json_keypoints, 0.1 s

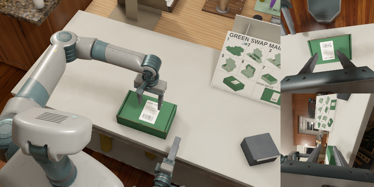R 498 -125 109, 98 17 -10, -10 -2 -99, 51. L 587 61 161, 0 0 -100, -16 99 0, 80. Base. Camera -70 -306 1299, 49 31 -82, 52 -85 -1
{"right": {"points": [380.0, -145.0, 120.8, 501.2, -124.1, 143.7, 494.1, -125.3, 73.5]}, "left": {"points": [586.6, 61.0, 280.6, 578.7, 110.4, 160.6, 595.0, 11.5, 160.7]}, "base": [0.0, 0.0, 0.000]}

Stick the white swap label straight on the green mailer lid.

{"right": {"points": [380.5, -145.0, 120.5, 501.7, -124.1, 143.4, 494.6, -125.3, 73.2]}, "left": {"points": [599.1, 62.6, 297.3, 591.3, 112.1, 177.3, 607.6, 13.3, 177.3]}, "base": [0.0, 0.1, 0.000]}
